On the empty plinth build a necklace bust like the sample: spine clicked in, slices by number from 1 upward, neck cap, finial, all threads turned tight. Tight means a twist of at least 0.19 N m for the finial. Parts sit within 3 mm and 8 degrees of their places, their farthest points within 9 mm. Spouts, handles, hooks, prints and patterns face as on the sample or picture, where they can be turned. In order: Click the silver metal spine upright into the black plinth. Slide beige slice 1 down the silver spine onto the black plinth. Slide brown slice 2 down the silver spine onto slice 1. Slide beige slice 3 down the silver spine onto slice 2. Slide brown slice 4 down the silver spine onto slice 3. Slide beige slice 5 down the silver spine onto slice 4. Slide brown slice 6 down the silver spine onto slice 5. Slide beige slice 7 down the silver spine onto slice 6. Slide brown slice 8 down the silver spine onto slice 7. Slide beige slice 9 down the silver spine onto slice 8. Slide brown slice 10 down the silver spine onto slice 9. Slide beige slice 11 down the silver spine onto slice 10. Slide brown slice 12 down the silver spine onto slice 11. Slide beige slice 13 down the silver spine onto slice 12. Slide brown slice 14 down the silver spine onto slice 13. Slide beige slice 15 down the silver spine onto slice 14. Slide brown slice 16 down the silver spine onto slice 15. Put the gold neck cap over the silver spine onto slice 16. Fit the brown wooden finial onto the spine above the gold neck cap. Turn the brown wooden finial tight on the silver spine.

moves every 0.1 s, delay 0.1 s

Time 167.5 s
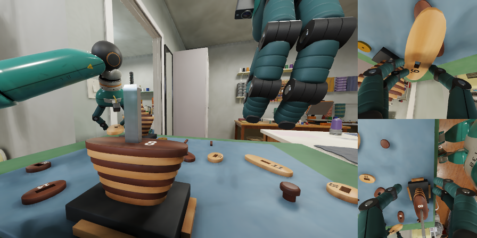C505 R525501286483599503466497406065t500459645i512541647m488540647e607432271 L442515360483586548412508454044t500532645i512467647m488476645e405500286 E500505

L525461458499545500500e466467486
L525461458499545500500e474467489
L526462459499545500500e481470491
L526460460499546499500e491475497
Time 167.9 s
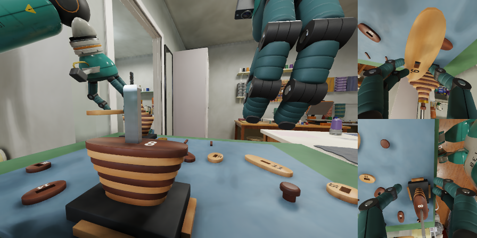C505 R525501286483599503466497406065t500459645i512541647m488540647e607432271 L453499342515586548402508517044t500532645i512467647m488476645e392490281 E500505

L526460460499546499500e499478502
L526462460499545500500e504477505
L528466459499545500500e507473506
L529474458499545500500e513480510
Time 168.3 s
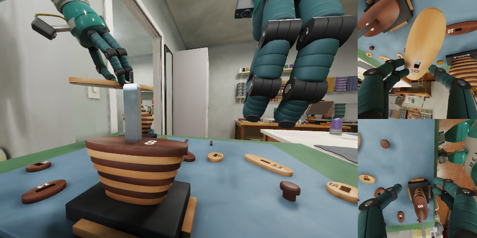C505 R525501286484599503466497406065t500459645i512541647m488540647e607432271 L465482325542586528434508574044t500532645i512467647m488476645e390479281 E500505

L531485455499545499500e516486512
L531496456499542499500e518493513
L525507465499533500500
L518515476499522500500
